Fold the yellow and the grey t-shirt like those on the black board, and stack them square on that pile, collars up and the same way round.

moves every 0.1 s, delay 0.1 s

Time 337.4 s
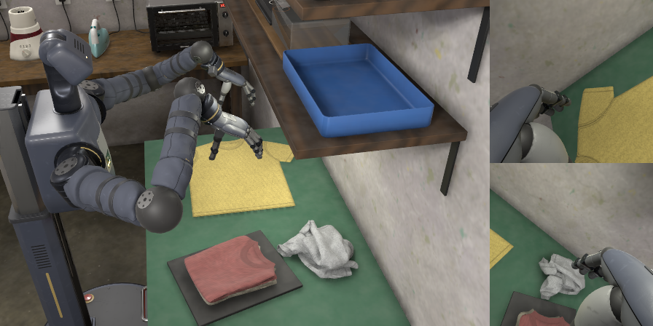C534 R485684529500600501598500521096t515488623i521606624m504606625r487607622l472604602e449665449 L483708645500600500402500479096t515512623i521394624m504394625r487393622l472396602e405701683

hold
B495500500
B482500500
B467500500
B455500500
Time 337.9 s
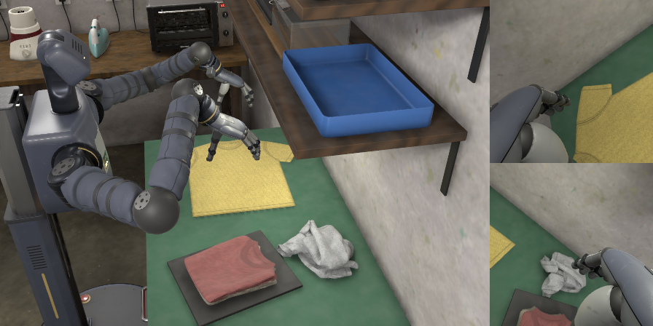C534 R481684528499600500598501521096t515488623i521606624m504606625r487607622l472604602e445665448 L480709644499600500402499479096t515512623i521394624m504394625r487393622l472396602e402701683

B449500500
B451500499
B461500499
B475500500
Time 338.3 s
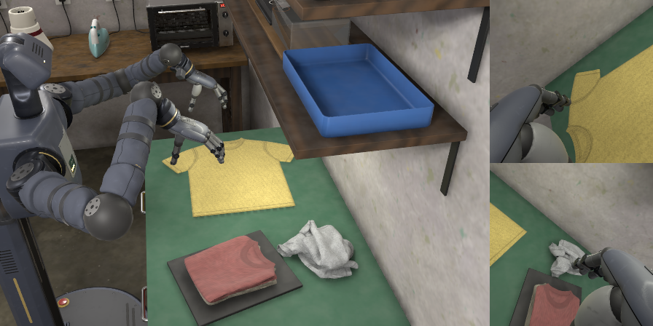C534 R458683523500600501598500521096t515488623i521606624m504606625r487607622l472604602e425665444 L457707639500600500402500479096t515512623i521394624m504394625r487393622l472396602e382701678

hold
hold
hold
hold
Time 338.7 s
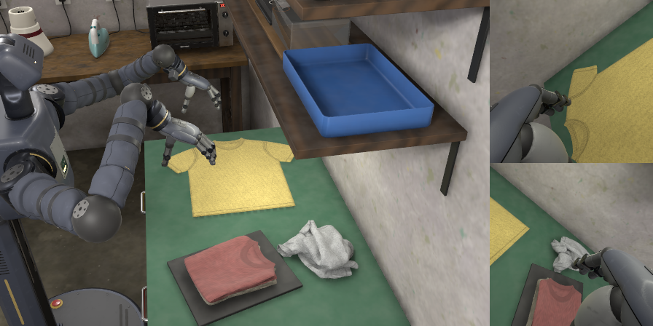C534 R455684522500600501598500521096t515488623i521606624m504606625r487607622l472604602e419665442 L454708638500600500402500479096t515512623i521394624m504394625r487393622l472396602e375701677

hold
hold
hold
hold
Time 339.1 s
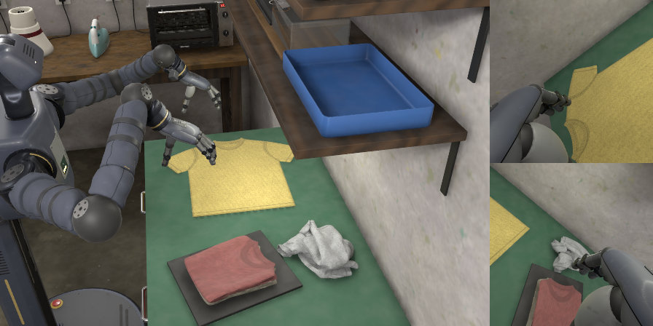C534 R455683522500600501598500521096t515488623i521606624m504606625r487607622l472604602e419665443 L453708638500600500402500479096t515512623i521394624m504394625r487393622l472396602e375701677

R500499500 L500499500
R499495500e500495500 L499495500e500495500
R499488500e500488500 L499488500e500488500
R500482500e500482500 L500482500e500482500
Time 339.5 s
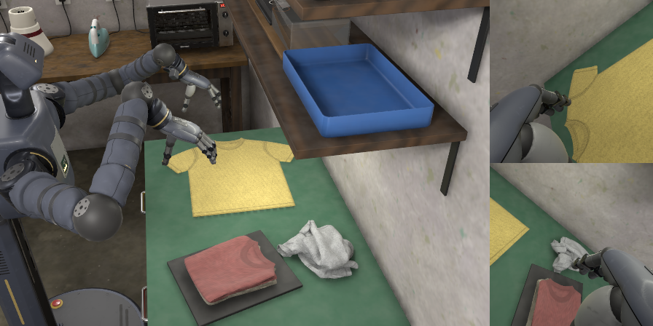C534 R455682522500600501598500521096t515488623i521606624m504606625r487607622l472604602e419664443 L454706638500600500402500479096t515512623i521394624m504394625r487393622l472396602e376700677

R500477500e500479501 L500477500e501479500
R500476500e500479501 L500476500e502479499
R500479500e500481500 L500479500e501481499
R500481500e500481500 L500481500e500481500
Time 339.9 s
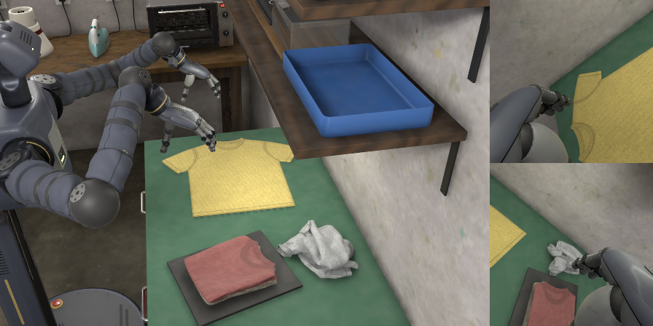C534 R455672522500600501598500521096t515488623i521606624m504606625r487607622l472604602e419655443 L454696638500600500402500479096t515512623i521394624m504394625r487393622l472396602e376691677

R500481500e500481500 L500481500e500481500
R499480500e500481500 L500480500e500481500
R499480500e500481500 L500480500e500481500
R500482500e500481500 L500481500e500481500
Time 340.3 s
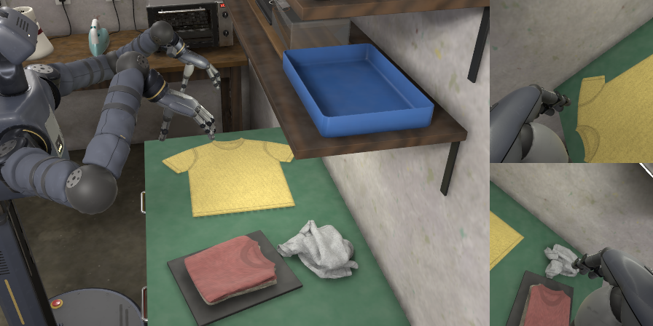C534 R455663522500600501598500521096t515488623i521606624m504606625r487607622l472604602e419647443 L454688638500600500402500479096t515512623i521394624m504394625r487393622l472396602e376683677

R500482500e500481500 L500481500e500481500
R500482500e500481500 L500482500e499481500
R500481500e500481500 L500481500e499480500
R500483500e500481499 L499483500e499481501
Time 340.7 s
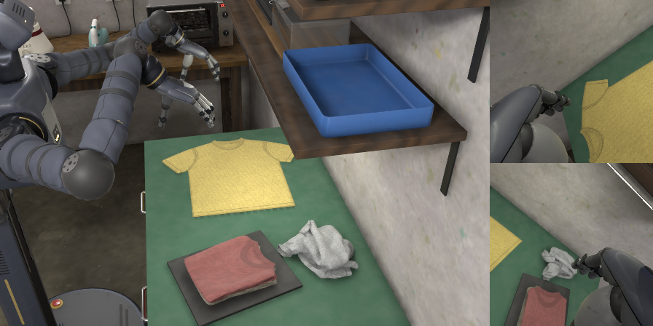C534 R455655523500600501598500521096t515488623i521606624m504606625r487607622l472604602e419638443 L454679638500600500402500479096t515512623i521394624m504394625r487393622l472396602e376674677

R499488500e499485498 L499489500e497485501
L500496500
hold
hold
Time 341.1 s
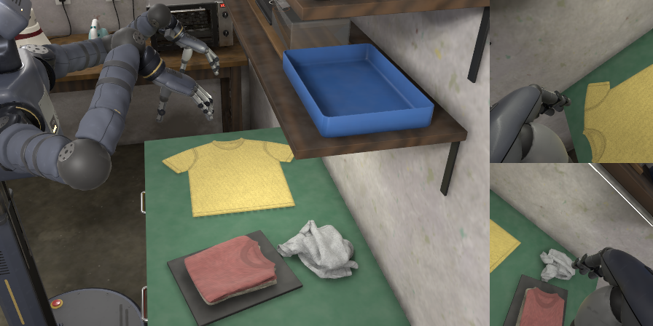C534 R455651523500600501598500521096t515488623i521606624m504606625r487607622l472604602e419632443 L453676638500600500402500479096t515512623i521394624m504394625r487393622l472396602e375668677

R501499500
hold
R500501501t500505501i500496501m500495500r500495500l500497502 L498500500t500495501i500504501m500505500r500505500l500503502
R500507507t500512501i500488501m500488500r500488500l500491505 L495503501t500489501i500512501m500512500r500512500l500509505
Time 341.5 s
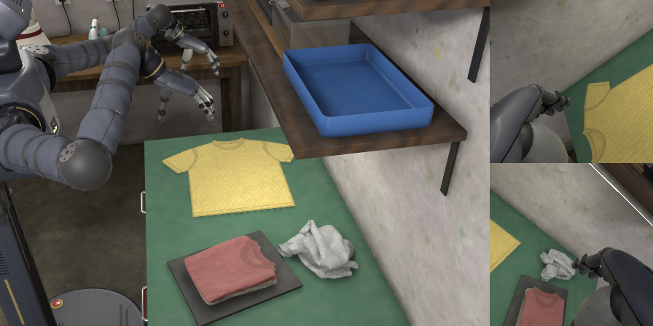C534 R455651523500600501598500521096t515488623i521606624m504606625r487607622l472604602e419632443 L454676638500600500402500479096t515512623i521394624m504394625r487393622l472396602e375668677

R500515515t500512501i500487501m500488500r500488500 L490507501t500488501i500513501m500512500r500512500
R501524523t500513500i500489500m500488500r500488500l501491504 L485511502t500487500i500511500m500512500r500512500l501509504
R501531528t500512500i500489500m500488500r500488500l501490503 L482515504t500488500i500511500m500512500r500512500l501510503
R501534529t500512500i500489500m500488500r500488500l501490502 L482518504t500488500i500511500m500512500r500512500l500510502
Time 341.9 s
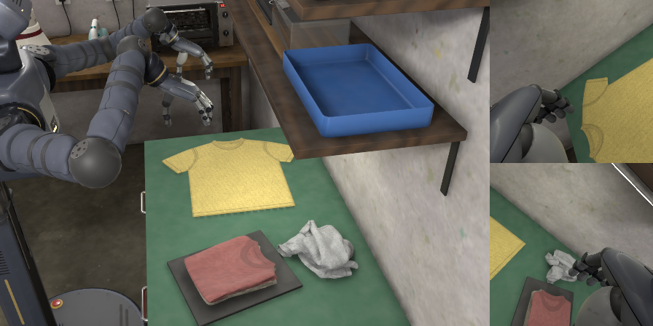C534 R455659530500600500598500521072t515504624i521590626m504591625r488591622l472594608e422634446 L449679639500600500402500479072t515497624i521410626m504409625r488409622l472406608e371669679

R501535527t500505500i500498500m500499500r500494500l500494501 L482520503t500495500i500502500m500501500r500506500l500506501
R501535525t501516499i500493500m500497500r500496500l500496500 L483521502t501484499i500507500m500503500r500504500l500504500
R501535524t500502500i500498500e514510520 L484522502t500498500i500502500
R502535523t501513498i500491499m500493499e513511520 L484523502t500487498i500509499m500507499l500502500
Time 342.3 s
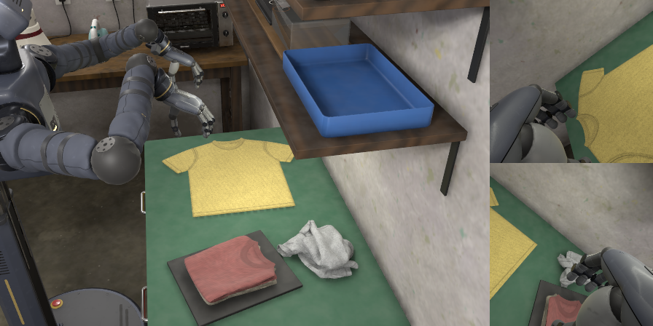C534 R456675542500600500598500521050t515517624i521581626m504584625r488582622l473584609e430639455 L441689640500600500402500479051t516483624i521419626m504416625r488418622l473416609e361672682

R502535522t499495500i500500499m500497500e512513519 L485524503t499505500i500500499m500503500
R501536521i500501500 L486526503i500499500
R501536520 L487527502
R501537518500499499500 L488527501
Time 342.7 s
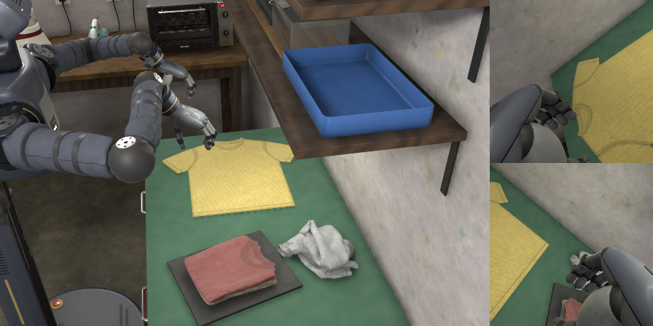C534 R456691552500600500598500521050t515515624i521580625m504580625r488581622l473583609e435644464 L434700641500600500402500479050t515485624i521420625m504420625r488419622l473417609e351673685

R501537517 L489528501
R501537516500500500500e507517517 L490529501
R501537514 L491530501
R501537512 L492531501
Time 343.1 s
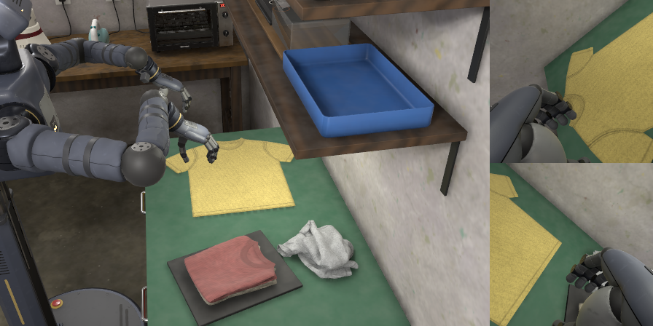C534 R457708559500600500598500521051t515514624i521580625m504580625r488581622l473583609e438653472 L430712642500600500402500479051t515486624i521420625m504420625r488419622l473417609e343673686

R501538512 L493531501
R500538510e501521513 L493531501
R500538509e500520511 L494532500
R501538507e499521511 L495533500
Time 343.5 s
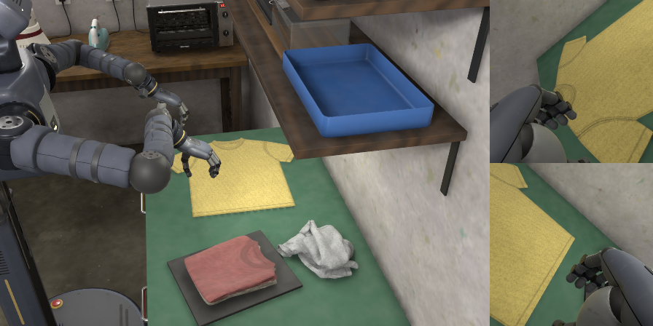C534 R457724564500600500598500521051t515514624i521580625m504580625r488581622l473583609e439662478 L427726642500600500402500479051t515486624i521420625m504420625r488419622l473417609e338675686

R501539506e499520509 L496534500
R501539505e498519509 L498534500
R501538504 L499535499
R501535503 L499534499
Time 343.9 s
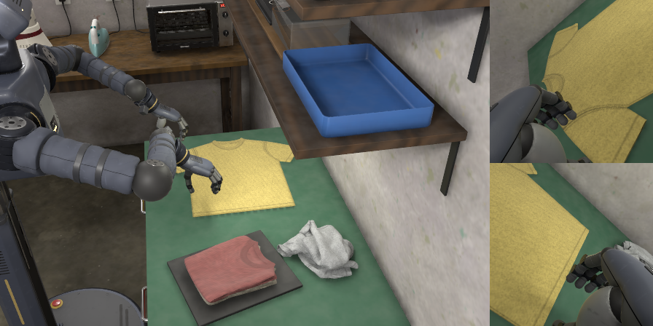C534 R458742567500600500598500521051t515514624i521580625m504580625r488581622l473583609e439671483 L425742642500600500402500479051t515486624i521420625m504420625r488419622l473417609e336679685

R500530502 L498531500
R500523501 L499523500
R500515500 L500516500
R500507500 L500508499
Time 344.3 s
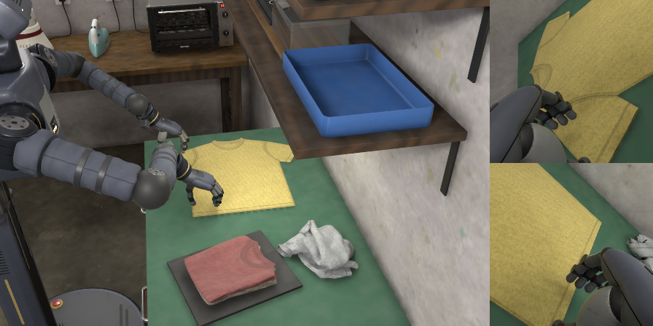C534 R458754567500600500598500521051t515514624i521580625m504580625r488581622l473583609e437679485 L425754642500600500402500479051t515486624i521420625m504420625r488419622l473417609e336685682

R500502500
hold
hold
R500504500 L500504500
R500509500 L501509500
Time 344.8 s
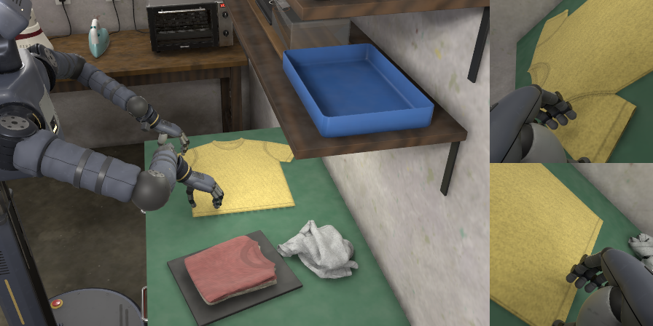C534 R458755567500600500598500521051t515514624i521580625m504580625r488581622l473583609e436680485 L425755642500600500402500479051t515486624i521420625m504420625r488419622l473417609e336686682

R500511500e499504503 L501511499
R501509500e500502503 L501510499
R501505500e500501502
R500502500 L500501500
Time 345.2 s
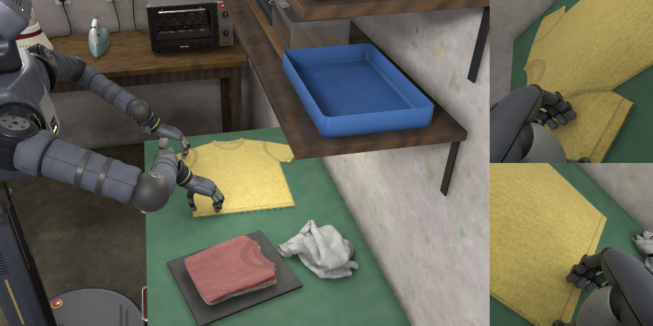C534 R458759567500600500598500521051t515514624i521580625m504580625r488581622l473583609e436682486 L425759641500600500402500479051t515486624i521420625m504420625r488419622l473417609e337689681

hold
hold
R500501500 L500501500
R500502500 L500502500
R500502500 L500502500
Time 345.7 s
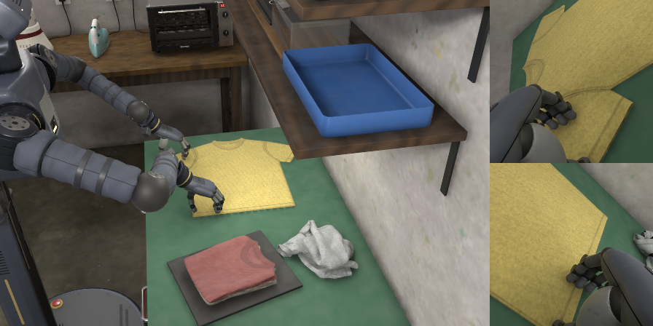C534 R458760568500600500598500521051t515514624i521580625m504580625r488581622l473583609e436682487 L425760641500600500402500479051t515486624i521420625m504420625r488419622l473417609e337689680

R500502500 L500502500
hold
hold
R500501500 L500502500
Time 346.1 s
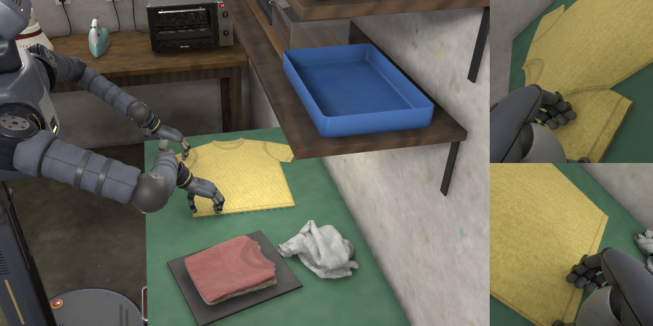C534 R458761568500600500598500521051t515514624i521580625m504580625r488581622l473583609e436683487 L425761641500600500402500479051t515486624i521420625m504420625r488419622l473417609e337689680

R500502500
Li500499500m500499500
hold
L500502500
Ri500501500
Rt500504500i500496500m500496500r500496500l500496500 Lt501496500i500504500m500503500r500504500l500504500
Rt500505500i500495500m500495500r500495500l500495500 Lt500495500i500505500m500504500r500505500l500505500
Rr500495500l500495500 Lm500504500r500505500l500505500
Rt500504500i500495500m500495500r500495500l500495500 Lt500495500i500505500m500505500r500505500l500505500
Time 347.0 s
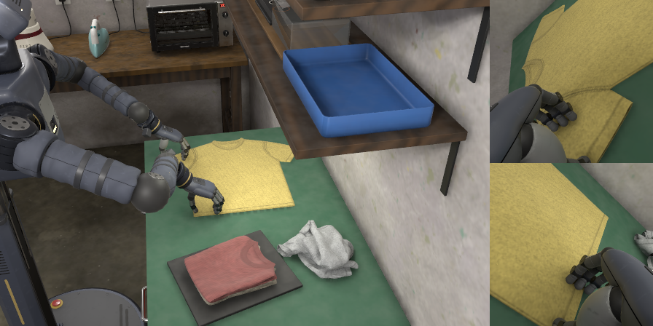C534 R458761568501600500598499521045t515517624i521577626m504577625r488577622l473579609e436683487 L425761641500600500402500479047t515484624i521423625m504422625r488423622l473421609e337689680

Rt500504500i500495500m500495500r500495500l500495500 Li500505500r500505500l500505500
Ri500495500m500495500r500495500l500495500 Lt500496500i500505500m500504500r500505500l500505500
R499502499t500504500i500494500m500495500r500495500l500495500 Lt500496500i500505500m500504500r500505500l500505500
Rt500504500i500494500m500495500r500495500l500495500 Lt500496500i500506500m500504500r500505500l500505500
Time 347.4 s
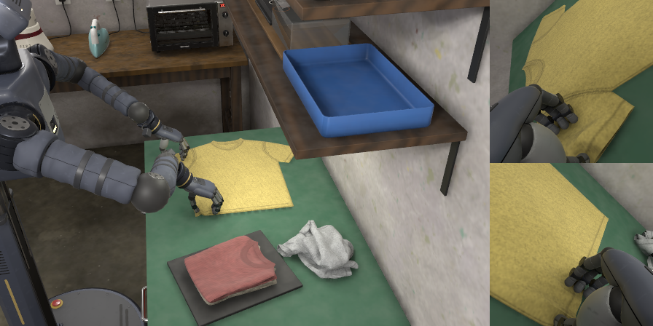C534 R458761568501600500598499521037t515521624i521573626m504572625r488571622l473573609e436683487 L425761641500600500402500479040t515481624i521426626m504427625r488429622l472427609e337689680

Rt500504500i500494500m500495500r500495500l500495500 Lt500495500i500506500m500504500r500505500l500505500
Rt500504500i500493500m500495500r500495500l500495500 Lt500495500i500506500m500504500r500505500l500505500
Rt500504500i500493500m500495500r500495500l500495500 Lt500495500i500507499m500504500r500505500l500505500
Rt500505500i500493499m500495500r500495500l500495500 Lt500495500i500507499m500504500r500505500l500505500
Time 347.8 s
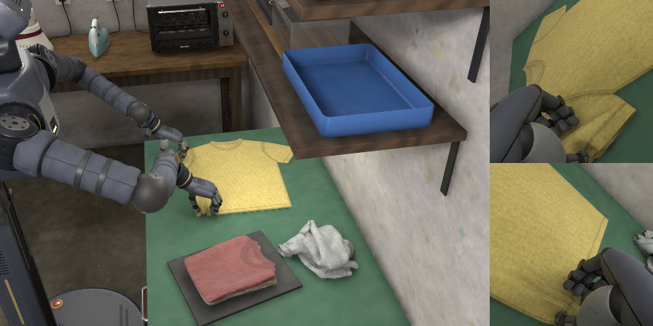C534 R458761568501600500598499521027t515525624i521567626m504567625r488565622l473567609e436683487 L426760641500600500402500479031t515477625i521431626m504432625r488435622l472433609e337689680

Rt500505500i500492499m500495500r500495500l500495500 Lt500495500i500507499m500504500r500505500l500505500
Rt500505500i500493499m500495500r500495500l500495500 Lt500494500i500505500m500504500r500505500l500505500
Rt500505500i500494500m500495500r500494500l500495500 Lt501493500i500505500m500505500r500505500l500505500
Rt500505500i500494500m500495500r500494500l500495500 Lt501493499i500505500m500505500r500505500l500505500
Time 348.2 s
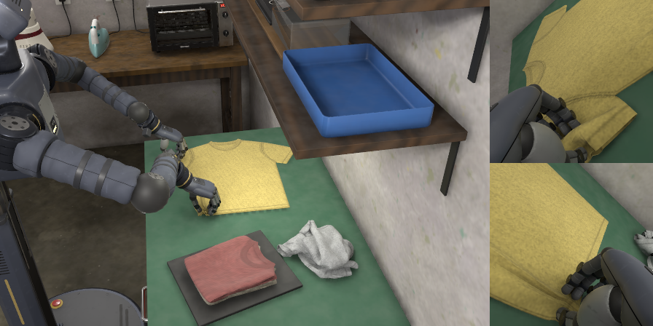C534 R458761568501600500598499521016t515530625i521560626m504561625r488559622l472560609e436683487 L425761641500600500402500479022t514474625i521438625m504436625r488441622l472440609e337689680

Rt500506500i500494500m500495500r500494500l500495500 L500503500t501492499i500506500m500505500r500505500l500505500
Rt500506500i500492499m500494500r500494500l500495500 Lt500493500i500506500m500505500r500505500l500506500
Rt500506500i500492499m500494500r500494500l500495500 Lt500495500i500506500m500505500r500506500l501506500
Rt500507499i500491498m500494499r500495500l500495500 Lt500495500i500507499m500505500r500506500l501506500
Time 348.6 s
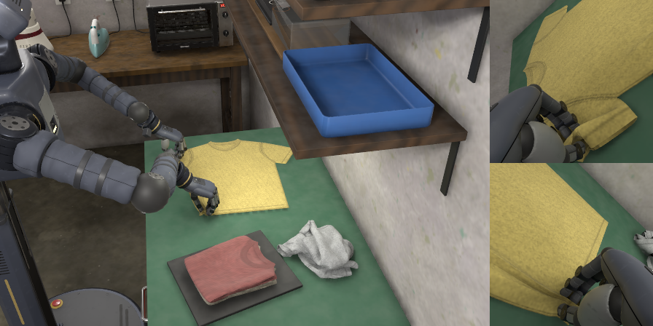C534 R458761568501600500598499521006t515535625i521555627m504555626r487551622l472554609e436683487 L426760641500600500402500479009t515466625i521443626m504442625r488447622l472447609e337690680

Rt500508499i499497499m500493499l500496500 Lt500493500i500507499m500505500r500505500
Rt500504499i499498499m500493499 L499503500i500507499m500505500
Rt501516495i499489497m500496498 Lt500496499i500506498m500505500
Rt503529488i498482493m501493495 Lt500498499m500506500
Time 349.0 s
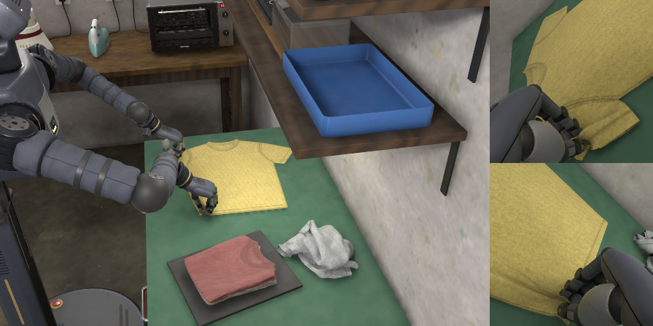C534 R458760568501600500598499521003t515535626i521554626m503551627r488547622l472550609e436683487 L425760641500600500402500479001t515464626i522449626m504447626r488453622l473451609e337689680

Rt504538482i497477490m501490494 Lt500493498m500501499
Lt502480494i499508497m500503497
Ri501477490m501490495 Lt503468488i498513494m500505496
Lt505461482i497518492m501508496
